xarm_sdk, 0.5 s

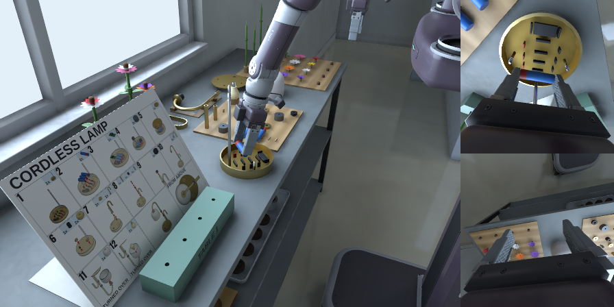R 340 -414 1054, 0 0 -100, 0 100 0, 94. L 526 192 868, 17 18 -97, -69 73 1, 64. Base. Camera 185 1018 1421, 35 -76 -55, -91 -42 0
right.set_servo_cartesian([339.5, -413.6, 1054.4, 179.9, -0.1, 180.0])
right.set_gripper_position(850)
left.set_servo_cartesian([526.3, 192.0, 867.6, 179.2, 14.3, -136.8])
left.set_gripper_position(579)
base.move(0.0, 0.0, 0.0)

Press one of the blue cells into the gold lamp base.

right.set_servo_cartesian([339.7, -413.5, 1054.3, 180.0, 0.0, 180.0])
left.set_servo_cartesian([529.2, 200.1, 854.3, 179.4, 15.7, -134.6])
left.set_gripper_position(540)
